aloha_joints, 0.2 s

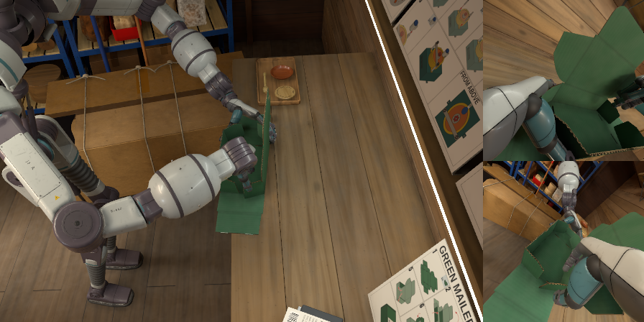R joints 61 41 -57 87 89 -65 -62, 708 -140 98, 16 1 -99, -2 100 1, 32, tips 22 21 153, 22 93 155, 9 54 88. L joints 61 51 -88 92 24 3 109, 683 91 35, 0 -87 -49, -100 0 0, 119, tips 22 32 141, 30 -148 142, 6 -148 143. Torso joints 559. Base. Camera 826 -1171 1278, -9 68 -73, 100 8 -5
[1.069, 0.883, -1.528, 1.606, 0.425, 0.049, 1.907, 1.00, 0.022, 0.032, 0.141, 0.030, -0.148, 0.142, 0.006, -0.148, 0.143, 1.064, 0.711, -1.002, 1.522, 1.549, -1.140, -1.081, 0.27, 0.022, 0.021, 0.153, 0.022, 0.093, 0.155, 0.009, 0.054, 0.088, 0.559, 0.000, 0.000, 0.000]

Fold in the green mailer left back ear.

[1.064, 0.881, -1.528, 1.602, 0.424, 0.050, 1.907, 1.00, 0.022, 0.032, 0.142, 0.030, -0.146, 0.144, 0.006, -0.148, 0.143, 1.038, 0.759, -0.994, 1.574, 1.511, -1.055, -0.844, 0.40, 0.021, 0.010, 0.153, 0.021, 0.104, 0.155, 0.009, 0.055, 0.092, 0.559, 0.000, 0.000, 0.000]
